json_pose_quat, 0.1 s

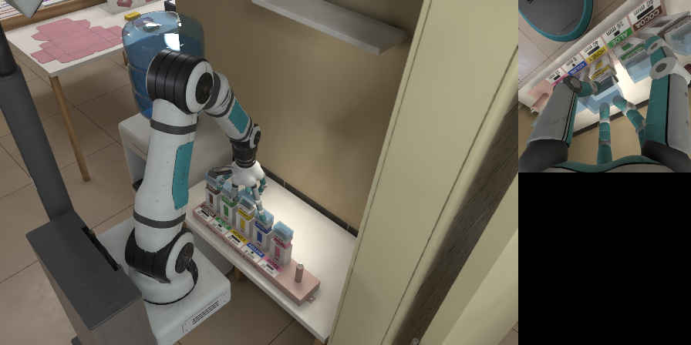R 447 161 203, 5 1 -100, 99 9 5, 28, tips 0 -22 146, 89 -29 145, 13 18 146, -13 18 146, -95 -31 143. Base. Camera -191 -551 1185, 51 53 -68, 74 -68 3
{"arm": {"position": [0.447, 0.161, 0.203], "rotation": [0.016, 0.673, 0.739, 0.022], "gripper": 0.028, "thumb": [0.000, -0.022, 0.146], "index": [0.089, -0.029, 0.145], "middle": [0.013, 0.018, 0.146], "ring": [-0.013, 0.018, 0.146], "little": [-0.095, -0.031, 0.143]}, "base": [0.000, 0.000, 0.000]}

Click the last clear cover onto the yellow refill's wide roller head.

{"arm": {"position": [0.448, 0.161, 0.196], "rotation": [0.017, 0.673, 0.739, 0.022], "gripper": 0.013, "thumb": [0.000, 0.003, 0.130], "middle": [0.004, -0.003, 0.134], "ring": [-0.005, -0.003, 0.135], "little": [-0.099, -0.032, 0.140]}}
